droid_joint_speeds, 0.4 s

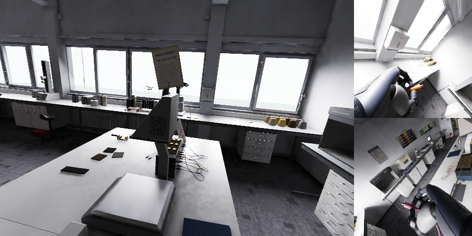R joints 159 59 -79 89 -100 107 -68, 390 -372 672, 82 44 -38, 43 -90 -10, 2, tips 18 34 106, 19 57 108, 7 44 64, -10 43 57, -22 41 52. L joints 148 57 -64 89 -107 113 -69, 392 373 672, 82 -43 -38, -42 -90 10, 2, tips 18 -34 106, 19 -57 108, 7 -45 63, -10 -43 56, -22 -42 51. Torso joints 720. Base. Camera 693 -2533 761, -16 96 -25, 98 18 7

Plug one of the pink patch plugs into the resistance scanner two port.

[0.01, 0.00, 0.00, 0.00, 0.00, 0.01, 0.00, 1.00, 0.000, 0.000, 0.000, 0.000, 0.000, 0.000, 0.000, 0.000, 0.000, 0.000, 0.000, 0.000, 0.000, 0.000, 0.000, 0.01, 0.00, 0.00, 0.00, 0.00, 0.01, 0.00, 1.00, 0.000, 0.000, 0.000, 0.000, 0.000, 0.000, 0.000, 0.000, 0.000, 0.000, 0.000, 0.000, 0.000, 0.000, 0.000, 0.000, 0.176, -0.003, -0.092]
